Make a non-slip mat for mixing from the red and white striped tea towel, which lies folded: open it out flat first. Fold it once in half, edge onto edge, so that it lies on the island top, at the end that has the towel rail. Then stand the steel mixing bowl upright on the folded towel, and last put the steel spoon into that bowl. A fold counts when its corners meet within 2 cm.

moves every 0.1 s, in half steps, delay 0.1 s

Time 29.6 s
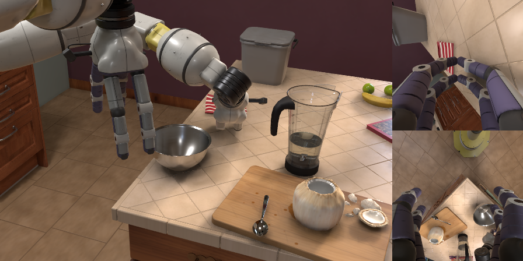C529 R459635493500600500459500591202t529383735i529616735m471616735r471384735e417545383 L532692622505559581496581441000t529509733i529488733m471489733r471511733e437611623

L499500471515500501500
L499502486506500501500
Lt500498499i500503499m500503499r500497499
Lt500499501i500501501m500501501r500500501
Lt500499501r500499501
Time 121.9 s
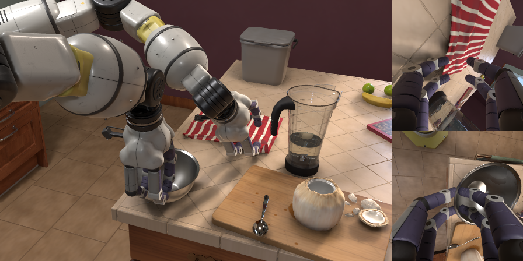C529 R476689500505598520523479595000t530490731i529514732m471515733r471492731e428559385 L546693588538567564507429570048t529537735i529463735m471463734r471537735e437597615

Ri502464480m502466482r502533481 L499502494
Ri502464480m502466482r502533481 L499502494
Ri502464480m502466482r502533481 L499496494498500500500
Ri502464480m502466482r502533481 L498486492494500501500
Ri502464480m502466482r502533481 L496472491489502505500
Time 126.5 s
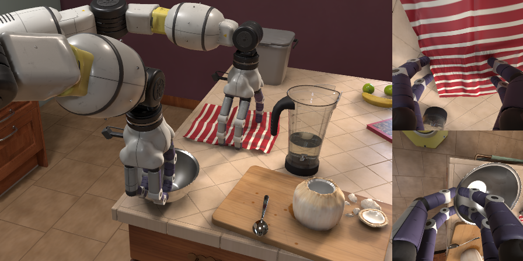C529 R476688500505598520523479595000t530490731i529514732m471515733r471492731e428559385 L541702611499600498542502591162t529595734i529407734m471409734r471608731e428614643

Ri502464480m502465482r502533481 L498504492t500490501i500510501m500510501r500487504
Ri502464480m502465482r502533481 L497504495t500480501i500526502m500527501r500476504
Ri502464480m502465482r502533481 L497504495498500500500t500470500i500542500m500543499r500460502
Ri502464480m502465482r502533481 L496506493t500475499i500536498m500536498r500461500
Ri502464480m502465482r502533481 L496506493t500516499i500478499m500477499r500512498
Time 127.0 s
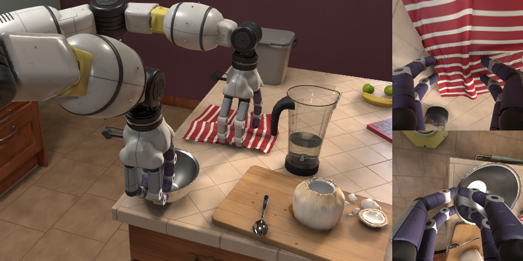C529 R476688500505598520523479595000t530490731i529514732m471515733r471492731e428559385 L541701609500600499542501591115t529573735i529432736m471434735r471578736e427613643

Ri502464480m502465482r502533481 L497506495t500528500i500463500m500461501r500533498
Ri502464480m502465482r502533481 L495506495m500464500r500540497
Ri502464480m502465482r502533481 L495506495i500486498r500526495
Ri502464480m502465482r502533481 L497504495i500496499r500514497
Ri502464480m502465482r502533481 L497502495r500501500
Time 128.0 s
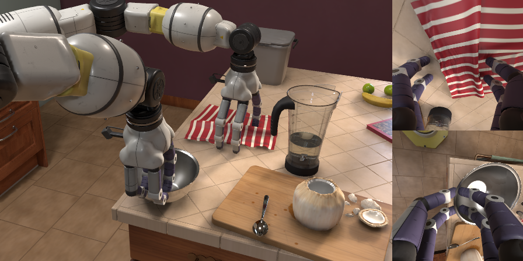C529 R476688500505598520523479595000t530490731i529514732m471515733r471492731e428559385 L539702606500600499542501591158t529592735i529409735m471409735r471596734e427613644

Ri502464480m502465482r502533481 L497502495r500494501
Ri502464480m502465482r502533481 L497502495t500501500r500494501
Ri502464480m502465482r502533481 L497504495t500501500
Ri502464480m502465482r502533481 L497504495r500495501
Ri502464480m502465482r502533481 L497504495499500502500
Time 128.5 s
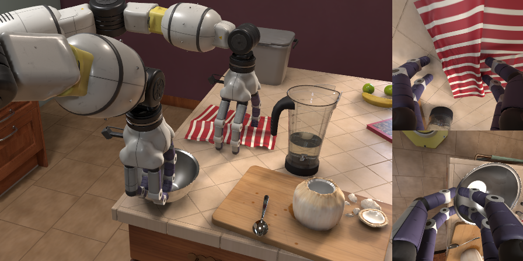C529 R476688500505598520523479595000t530490731i529514732m471515733r471492731e428559385 L538702604500600499542501591157t529591735i529409735m471409735r471592734e427613644

Ri502464480m502465482r502533481 L497504495r500495501
Ri502464480m502465482r502533481 L496502493
Ri502464480m502465482r502533481 L496502493
Ri502464480m502465482r502533481 L497504495
Ri502464480m502465482r502533481 L497500495r500496500
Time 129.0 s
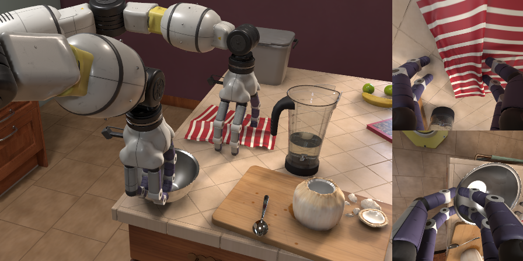C529 R476688500505598520523479595000t530490731i529514732m471515733r471492731e428559385 L538702603500600499542501591157t529591735i529409735m471409735r471591735e427612644

Ri502464480m502465482r502533481 L497492495
Ri502464480m502465482r502533481 L497478497
Ri502464480m502465482r502533481 L498462499r500502500
Ri502464480m502465482r502533481 L500456500r500504500
Ri502464480m502465482r502533481 L501460504
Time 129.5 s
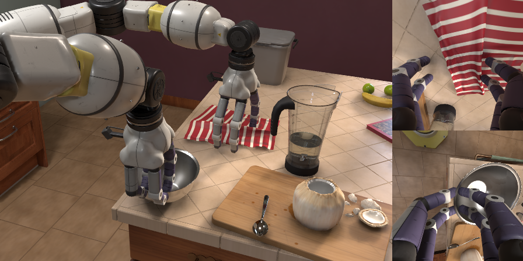C529 R476688500505598520523479595000t530490731i529514732m471515733r471492731e428559385 L537697601500600498542502591157t529591735i529409735m471409735r471587735e427610644

Ri502464480m502465482r502533481 L503470505
Ri502464480m502465482r502533481
Ri502464480m502465482r502533481 L500498500
Ri502464480m502465482r502533481
Ri502464480m502465482r502533481
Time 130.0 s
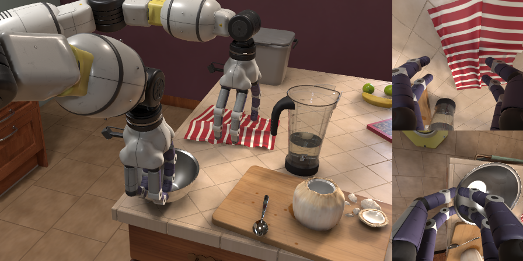C529 R476688500505598520523479595000t530490731i529514732m471515733r471492731e428559385 L537691602499600498542502591157t529591735i529409735m471409735r471591735e427608643

Ri502464480m502465482r502533481 L500500498500504500500t500512500i500489500m500488500r500512500
Ri502464479m502465481r502533481 L499500496500508500500t500524500i500477500m500476500r500524500
Ri502464479m502465481r502533481 L497500495498516499500t500518501i500478500m500477500r500523500
Ri502464480m502465482r502533481 L494500493498526499500t500508501i500486500
Ri502464480m502465482r502533481 L492500494498532499500t500506500r500504500
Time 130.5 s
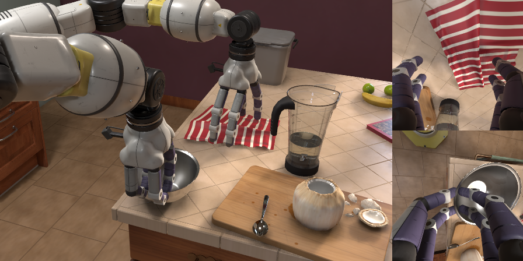C529 R476688500505598520523479595000t530490731i529514732m471515733r471492731e428559385 L536691601500600497553503585202t529612735i529384735m471384735r471616735e426608644

Ri502464479m502465481r502533481 L492502492497534497500t500506499i500499500
Ri502464479m502465481r502533481 L492502492497534497500t500503499
Ri502464479m502465481r502533481 L491500490496536499500
Ri502464480m502465482r502533481 L493498489496534499500
Ri502464480m502465482r502533481 L491500490496534499500
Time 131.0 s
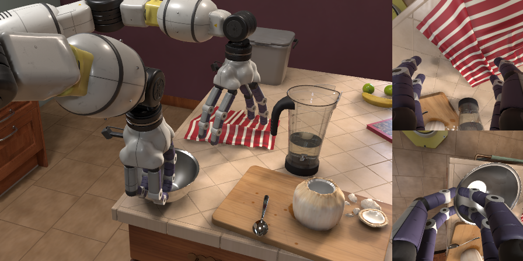C529 R476689500505598520523479595000t530490731i529514732m471515733r471492731e428559385 L535691599501600494577503564202t529617735i529383735m471383735r471617735e425609647

Ri502464479m502465481r502533481 L490502492498532499500
Ri502464479m502465481r502533481 L492502492498534499500
Ri502464479m502465481r502533481 L493502489496534499500
Ri502464479m502465481r502533481 L493502489496534499500
Ri502464479m502465481r502533481 L492502492498534499500e497496503
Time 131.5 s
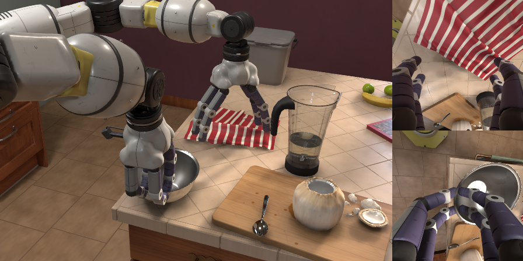C529 R476689500505598520523479595000t530490731i529514732m471515733r471492731e428559385 L532691596500600491594503535202t529617735i529383735m471383735r471617735e424611649

Ri502464479m502465481r502533481 L492500492497534497500e499498504
Ri502464479m502465481r502533481 L491498490497532497500e498506507
Ri502464479m502465481r502533481 L491500490496532499500e500506502
Ri502464479m502465481r502533481 L494506491496532499500
Ri502464479m502465481r502533481 L494508491498530499500
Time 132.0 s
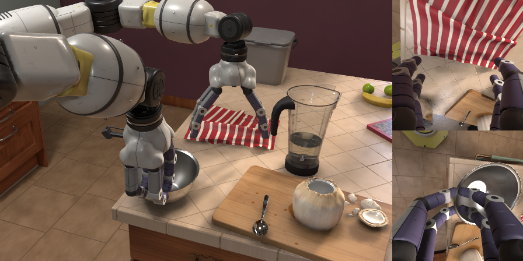C529 R476688500505598520523479595000t530490731i529514732m471515733r471492731e428559385 L530691593499599489600501502202t529617735i529383735m471383735r471617735e423612650

Ri502464479m502465481r502533481 L494520493498522499500
Ri502464479m502465481r502533481 L497532497498512500500
Ri502464479m502465481r502533481 L498540500500504500500
Ri502464479m502465481r502533481 L500538500500500500500
Ri502464479m502465481r502533481 L500526500
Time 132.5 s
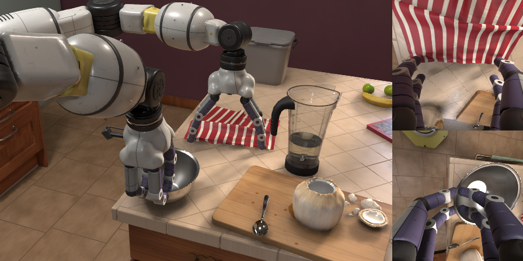C529 R476688500505598520523479595000t530490731i529514732m471515733r471492731e428559385 L529700592498599488599501487202t529617735i529383735m471383735r471617735e423617651

Ri502464479m502465481r502533481 L500514500
Ri502464479m502465481r502533481 L500506500
Ri502464479m502465481r502533481
Ri502464479m502465481r502533481 L500504502
Ri502464479m502465481r502533481
Ri502464479m502465481r502533481
Ri502464479m502465481r502533481
Ri502464479m502465481r502533481 L495504497500502502500i500501500
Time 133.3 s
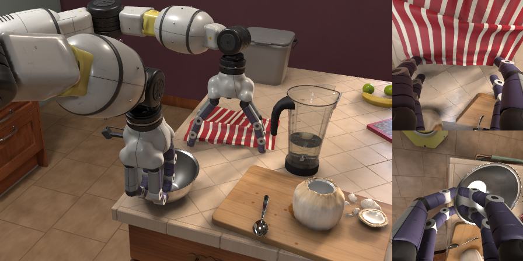C529 R476689500505598520523479595000t530490731i529514732m471515733r471492731e428559385 L529701592498599488599500487202t529617734i529383734m471383735r471617735e423617651

Ri502464479m502465481r502533481 L487504491500506502500
Ri502464479m502465481r502533481 L477504481500512500500
Ri502464479m502465481r502533481 L469504475498516500500t500498501
Ri502464479m502465481r502533481 L468502471499516502500
Ri502464479m502465481r502533481 L472504470499514502500
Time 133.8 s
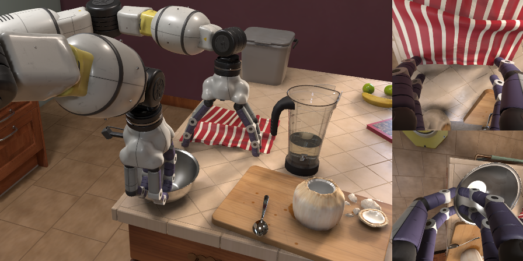C529 R476689500505598520523479595000t530490731i529514732m471515733r471492731e428559385 L523701587497599488597500476202t529617735i529383734m471383735r471617735e422617653

Ri502464479m502465481r502533481 L474504469499512502500
Ri502464479m502465481r502533481 L474502471499510502500
Ri502464479m502465481r502533481 L480500476499508502500i500500501
Ri502464479m502465481r502533481 L488496484
Ri502464479m502465481r502533481 L495484495t501498500
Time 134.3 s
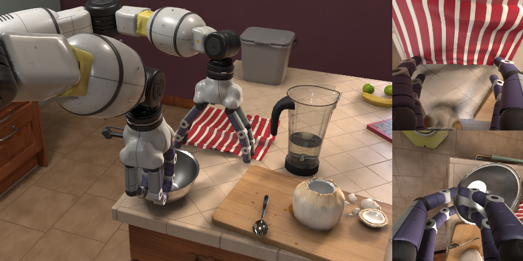C529 R476689500505598520523479595000t530490731i529514732m471515733r471492731e428559385 L517701580496599489595500468202t529616735i529383735m471383735r471617735e421617653

Ri502464479m502465481r502533481 L500466498500498502500t501500500
Ri502464480m502465481r502533481 L500456502506492499500t500501500
Ri502464479m502465481r502533481 L501456506512482497500e502460489
Ri502464479m502465481r502533481 L502462508514478497500
Ri502464479m502465481r502533481 L503470505514482499500
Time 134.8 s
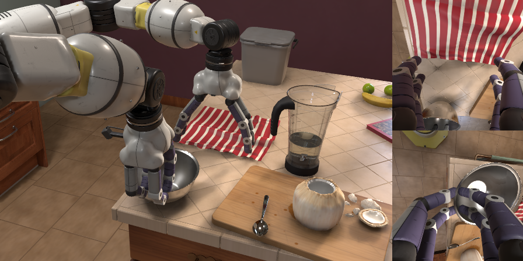C529 R476688500505598520523479595000t530490731i529514732m471515733r471492731e428559385 L518691582499600495598500480202t530617735i529383735m471383735r471617735e421609652

Ri502464480m502465481r502533481 L503482503510488500500
Ri502464480m502465481r502533481
Ri502464480m502465481r502533481
Ri502464479m502465481r502533481 L500500502
Ri502464479m502465481r502533481
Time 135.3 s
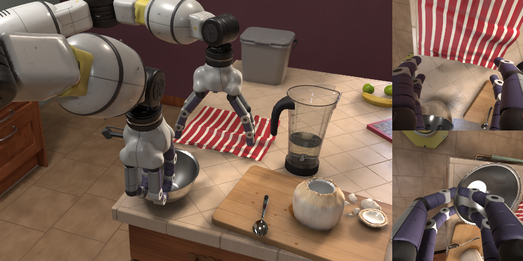C529 R476688500505598520523479595000t530490731i529514732m471515733r471492731e428559385 L518689582499600500599501485202t530617735i529383735m471383735r471617735e422607650

Ri502464480m502465481r502533481 Lt500503497i500500498m500500498r500499499
Ri502464480m502465481r502533481 Lt500482506i500518506m500518506r500482506
Ri502464480m502465481r502533481 Lt500473509i500518506m500518506
Ri502464479m502465481r502533481 Lt500473508i500518505m500518505r500482505
Ri502464479m502465481r502533481 Lt500472506i500518504m500518504r500482504
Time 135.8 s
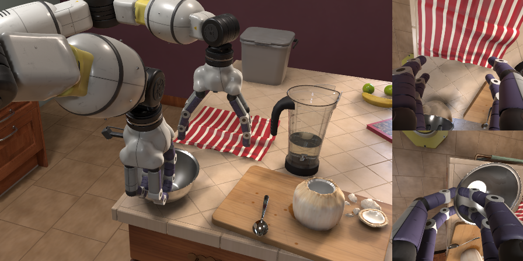C529 R476688500505598520523479595000t530490731i529514732m471515733r471492731e428559385 L518688583499600500599501485172t530596742i529398740m471399740r471602740e422607650

Ri502464480m502465481r502533481 Lt500472504i500518503m500518503r500482503
Ri502464480m502465481r502533481 Lt500473503i500518503m500518503r500482503
Ri502464480m502465481r502533481 Lt500482500i500518502m500518502r500482502
Ri502464480m502465481r502533481 Lt500488499i500518501m500518501r500482501
Ri502464480m502465481r502533481 Lt500492499i500518501m500518501r500482501
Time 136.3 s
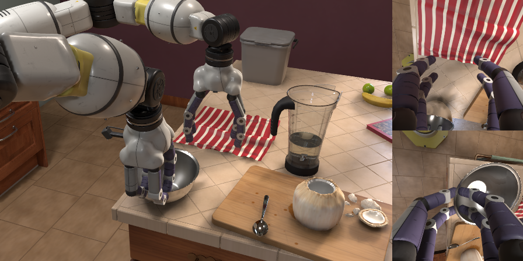C529 R476688500505598520523479595000t530490731i529514732m471515733r471492731e428559385 L518688582499600500599501485107t530558746i529425744m471425744r471575744e422607650

Ri502464480m502465481r502533481 Lt500490498i500518500m500518500r500482500
Ri502464480m502465481r502533481 Lt500490497i500518499m500518499r500482499
Ri502464480m502465481r502533481 Lt500491497i500516499m500516499r500484499
Ri502464480m502465481r502533481 L503500503500494500500t500480491i500529490m500529490r500471490
Ri502464480m502465481r502533481 L513502511502486500500t500495492i500512491m500512491r500488491
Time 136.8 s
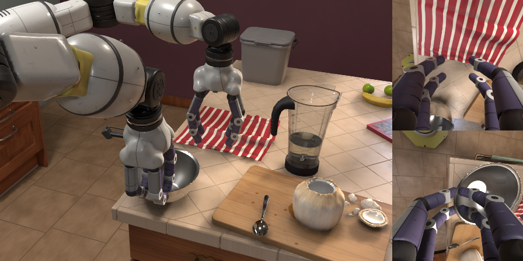C529 R476688500505598520523479595000t530490731i529514732m471515733r471492731e428559385 L518688583499600500599501486065t530543742i529453743m471453743r471547743e422607650

Ri502464480m502465481r502533481 L523502519501476498500t500499494
Ri502464480m502465481r502533481 L528502524500468498500t500505498
Ri502464480m502465481r502533481 L531504527500466498500
Ri502464480m502465481r502533481 L534504529501464498500
Ri502464480m502465481r502533481 L534504529503464497500
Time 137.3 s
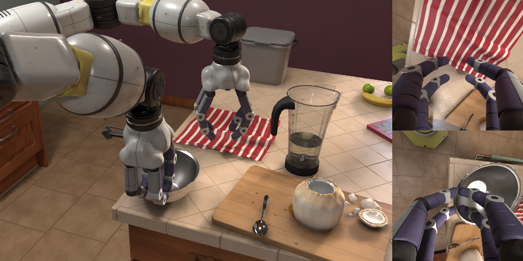C529 R476689500505598520523479595000t530490731i529514732m471515733r471492731e428559385 L526689589500600500599500516050t530538735i529462735m471462735r471538735e424608648

Ri502464480m502465481r502533481 L532504529503464497500
Ri502464480m502465481r502533481 L532504529503464497500
Ri502464480m502465481r502533481 L534504529503464495500
Ri502464480m502465481r502533481 L533502527503466495500
Ri502464480m502465481r502533481 L534502529503464495500
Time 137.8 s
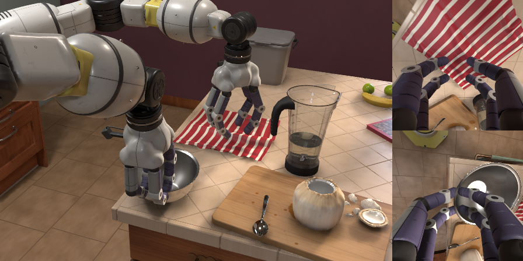C529 R476688500505598520523480595000t530490731i529514732m471515733r471492731e428559385 L534690597501600502589498546050t530538735i529462735m471462735r471538735e426608644

Ri502464480m502465481r502533481 L534502531501464498500
Ri502464480m502465481r502533481 L534504529501464498500
Ri502464480m502465481r502533481 L534504529503464495500
Ri502464480m502465481r502533481 L534502529505464495500
Ri502464480m502465481r502533481 L533502527503466495500
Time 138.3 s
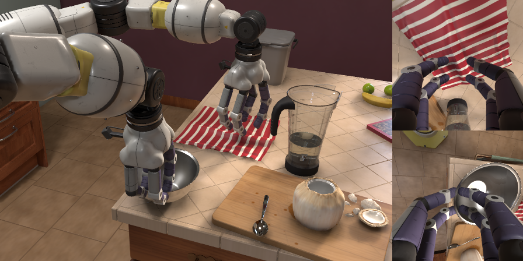C529 R476688500505598520523479595000t530490731i529514732m471515733r471492731e428559385 L544691605501600503567497574050t530538735i529462735m471462735r471538735e430610638

Ri502464480m502465481r502533481 L536504528503464497500
Ri502464480m502465481r502533481 L534504529503464497500
Ri502464480m502465481r502533481 L533504527505466497500
Ri502464480m502465481r502533481 L528512524505470495500
Ri502464480m502465481r502533481 L520530516503482497500
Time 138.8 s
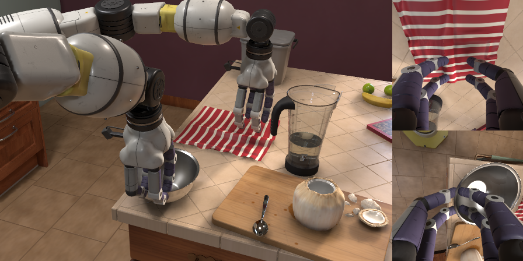C529 R476688500505598520523480595000t530490731i529514732m471515733r471492731e428559385 L553692612501600505538495592050t530538735i529462735m471462735r471538735e435612628

Ri502464480m502465481r502533481 L510540508503492497500
Ri502464480m502465481r502533481 L505540503
Ri502464480m502465481r502533481 L500528500501500498500
Ri502464480m502465481r502533481 L500516500
Ri502464480m502465481r502533481 L500500500
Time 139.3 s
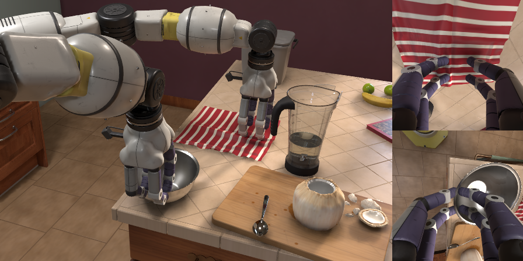C529 R476689500505598520523479595000t530490731i529514732m471515733r471492731e428559385 L555701614502600506532494595050t530538735i529462735m471462735r471538735e436617626

Ri502464480m502465481r502533481 L500480500
Ri502464480m502465481r502533481 L489466513
Ri502464480m502465481r502533481 L472466536498500500500e474468547
Ri502464480m502465481r502533481 L454472563e461472577
Ri502464480m502465481r502533481 L441482578494500501500
